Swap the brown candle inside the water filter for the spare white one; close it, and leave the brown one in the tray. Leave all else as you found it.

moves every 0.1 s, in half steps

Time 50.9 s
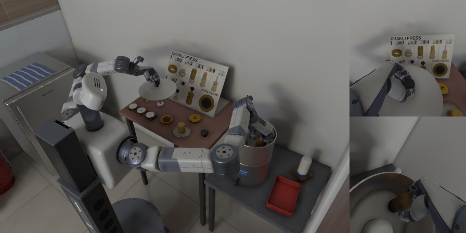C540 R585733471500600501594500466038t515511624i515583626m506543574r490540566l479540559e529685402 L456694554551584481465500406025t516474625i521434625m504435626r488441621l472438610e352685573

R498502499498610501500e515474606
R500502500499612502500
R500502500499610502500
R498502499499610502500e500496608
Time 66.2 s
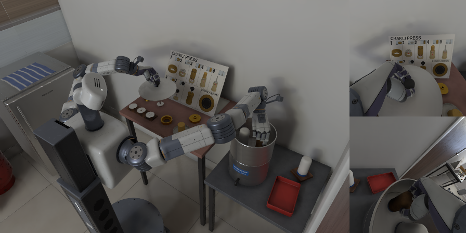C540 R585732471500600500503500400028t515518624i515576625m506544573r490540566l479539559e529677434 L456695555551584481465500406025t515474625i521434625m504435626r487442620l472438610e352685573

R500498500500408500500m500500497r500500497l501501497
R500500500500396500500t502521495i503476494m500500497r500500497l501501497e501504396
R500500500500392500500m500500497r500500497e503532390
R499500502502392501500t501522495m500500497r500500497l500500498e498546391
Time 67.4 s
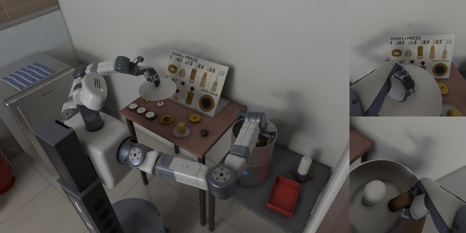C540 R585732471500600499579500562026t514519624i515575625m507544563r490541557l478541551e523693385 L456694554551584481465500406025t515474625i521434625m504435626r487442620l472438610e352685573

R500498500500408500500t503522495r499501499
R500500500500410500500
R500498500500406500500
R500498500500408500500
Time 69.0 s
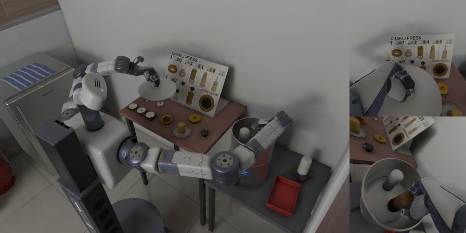C540 R585730471500600500491500600027t515519624i515575625m507545562r490542556l478542551e528690396 L456695555551584481465500406025t515474625i521434625m504435626r488443620l472438610e352685573

R498450499500522500500
R498434499500530500500 Lm501508497r500499500
R500418500500540500500
R500404500500546500500e494476492
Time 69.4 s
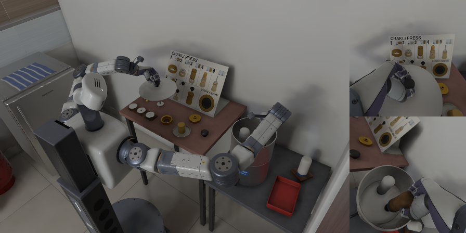C540 R585719471500600500508500600027t515518624i515575625m507545562r490542556l478542551e526688394 L456695555551584481465500406024t515474625i522434625m504435626r488441621l472438610e352685573

R498394499500552500500e492468493
R501390496500556500500
R513408483505562504500
R524440467512566508500
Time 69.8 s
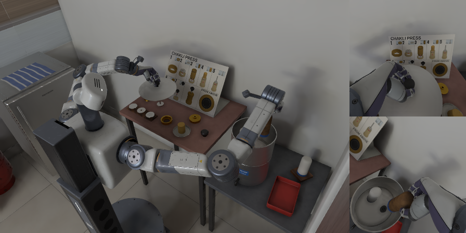C540 R585698470500600501545499589027t515519624i515575625m507545562r490542556l478542551e525682393 L456694555551584481465500406024t515474624i522434625m504435626r488441620l472438610e352685573

R540472449518572509500
R549496437524572511500
R553508432526574512500
R554510430526574510500
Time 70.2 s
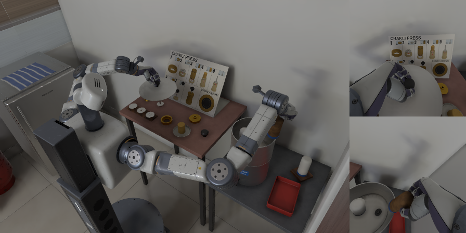C540 R595693458497598519587494549027t515518624i515575625m507545562r490542556l478542551e523687387 L456695554551584481465500406024t515474624i522434625m504435626r488441620l472438610e352685573

R551514433526572510500
R548524437526568510500
R541542443524564509500
R538562449521558506500
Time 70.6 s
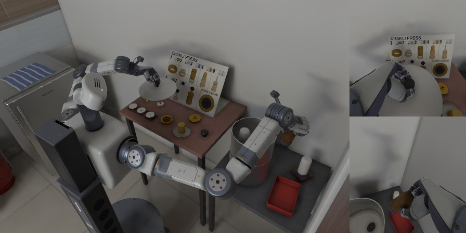C540 R605697447503594535600495505027t515519624i515575625m507545562r490542556l478542551e521693381 L456695555551584481465500406024t515474624i522434625m504435626r488441620l472438610e352685573

R529582458518548503500
R522598467516540501500
R515606477515530498500
R511608484511522497500e480536475
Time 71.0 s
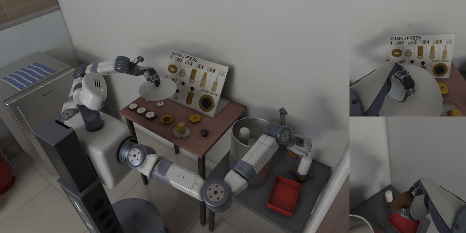C540 R611718439515588545595499470027t515519624i515575625m507545562r490542556l478542551e517701375 L456695554551584481465500406024t515474624i522434625m504435626r488441620l472438610e352685573

R505612489509518496500e483532480
R505612491509516496500e484526483
R505610491509516496500e491508489
R505610489509516498500e497494495
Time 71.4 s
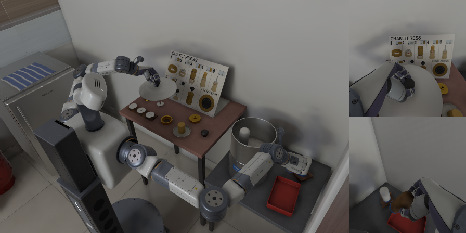C540 R613742437523584548591499458027t515519624i515575625m507545562r490542556l478542551e514705371 L456694554551584481465500406024t515474624i522434625m504435626r488441620l472438610e352685573

R503600490507514498500e505488504
R502588492507512498500e508484507 Lt504475492i498517495r500501500
R502566494507510498500e513486512
R502548494505508497500
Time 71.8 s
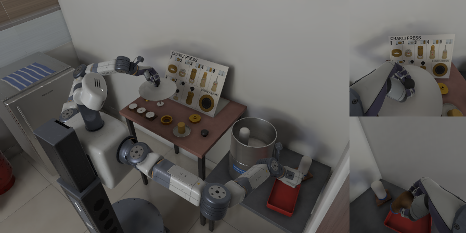C540 R614761435529582550587500450027t515519624i515575625m507545562r490542556l478542551e516702373 L456695555551584481465500406025t516474625i521433625m504435626r488442620l472438610e352685573

R501522498
R501506498
hold
hold
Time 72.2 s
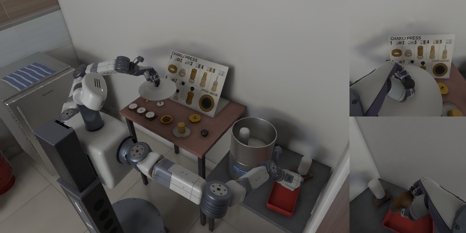C540 R615765435530581550586500449027t515519624i515575625m507545562r490542556l478542551e516702374 L456695554551584481465500406025t516474625i520433625m504435626r488442620l472438610e352685573

hold
hold
R498516506t503519496i503480496r500501499
R499534512500502500500t503518496i502482496
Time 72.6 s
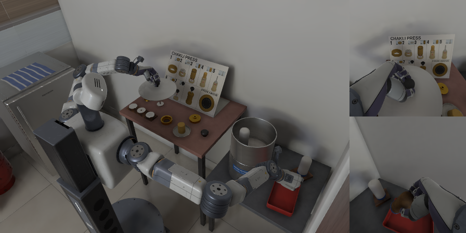C540 R614766435530581550586500449027t515518624i515575625m507545562r490542556l478542551e517702374 L456694554551584481465500406025t516474625i520433625m504435626r488442620l472438610e352685573

R497550516t503516497i502483497
R496552513t502515497
R490542497499502502500i502484497
R483528480498502501500t501514497i501485497
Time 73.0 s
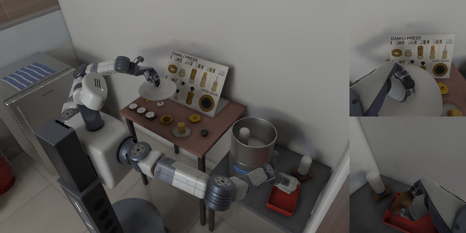C540 R614776437530581550585500448027t515518624i515575626m507545562r490543556l478542551e520701379 L456695555551584481465500406025t516474625i520433625m504435626r488442620l472438610e352685573

R480520469498500501500
R478524467495500503500t501514498
R482530470494500505500i502486498
R483534474 Lt502475491m500509496r500499501
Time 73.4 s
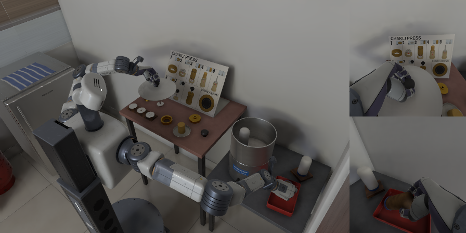C540 R609780431530583547585500447028t516517624i515575625m507545562r490543556l478542551e517702375 L456694554551584481465500406025t516474625i520433625m504435626r488442620l472438610e352685573

R486536477495498503500i502487498
R488536478495500503500
R489536480495500503500
R490538485495500503500
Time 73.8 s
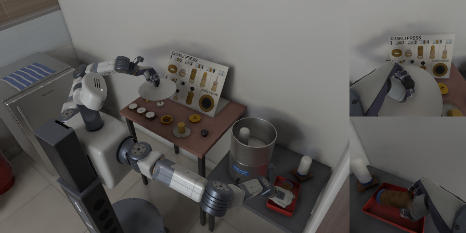C540 R607787427528585545585500447028t516518624i515575626m507545562r490543556l478542551e517702375 L456695554551584481465500406025t515474624i520433625m503435626r488442621l472438610e352685573

R491536487495500503500
R493532490497500503500
R496518493
hold
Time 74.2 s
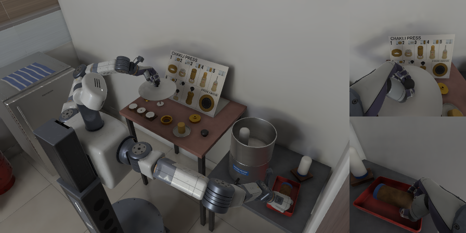C540 R605794424526586543585500448027t516518624i515575626m507545562r490543556l478542551e519702378 L456695555551584481465500406025t515474624i520433625m503435626r488442621l472438610e352685573

R500500500
hold
Rt500511498i500490498
Rt500504500i500496500
R500494500t500499500i500501500
R500480500t501497500i501503500
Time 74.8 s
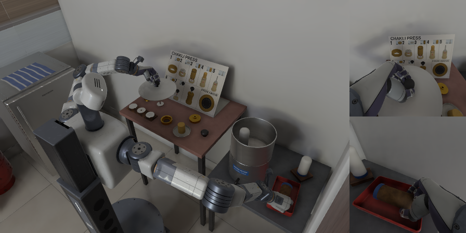C540 R605794424526586543585500448029t515517625i515576626m507545562r490543556l478542551e519702378 L456695555551584481465500406025t515474624i520433625m503435626r488442621l472438610e352685573

R500462500t501495500i501505500
R500438500502500499500t500486500i500514500m500499505r500498504l500498504e475496464
R503418503505498497500t499488500m500499506r500499504l500499503e472492461 Le498498499
R515410513507496496500m500501507r500498507l501498506
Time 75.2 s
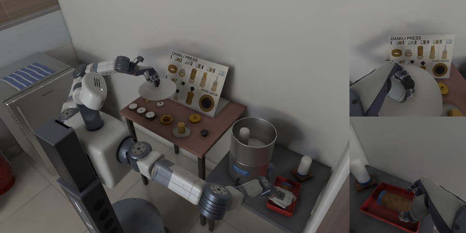C540 R605782424527585545585500448046t516505625i515589626m507544567r490541559l478540554e514701371 L456694554551584481465500406025t515474624i520433625m503435626r488442621l472438610e352685573

R531412528508496494500t500498500i500502500m500500506l500500503
R558430552512496493500m500500505r500500503l500500503
R579452573515494492500r500500502l500500502
R592474583515494492500m500500502r500500502
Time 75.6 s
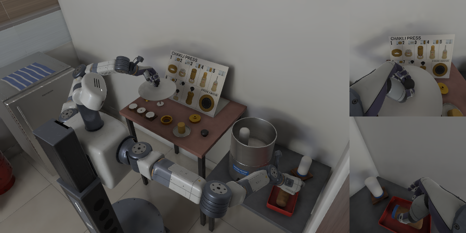C540 R616767434529580552587500451050t516503625i515591626m507544573r490541564l478540558e518701376 L456694554551584481465500406025t515474624i520433625m503435626r488442621l472438610e352685573

R594486586515496490500
R585492579515496492500r500500502l501500501
R576496570515496492500
R560496553510498493500e528510589
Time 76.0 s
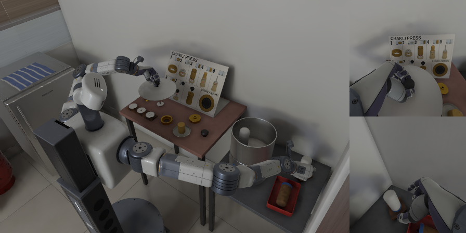C540 R634764452531572562589501455050t516503625i515591626m507544574r490541566l479540559e528703397 L456695555551584481465500406025t515474624i520433625m503435626r488442621l472438610e352685573

R544498536507498496500
R526494518
R509498505501500498500
R501500498
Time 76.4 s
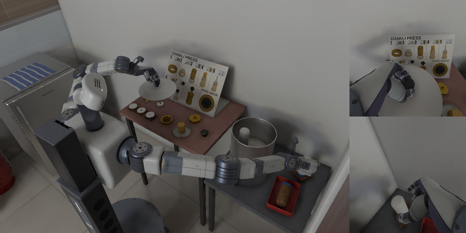C540 R640764457532570564590500456050t516503625i515591626m507544574r490541566l479540559e531704407 L456695555551584481465500406025t515474624i520433625m503435626r488442621l472438610e352685573

hold
hold
hold
hold
R501500498
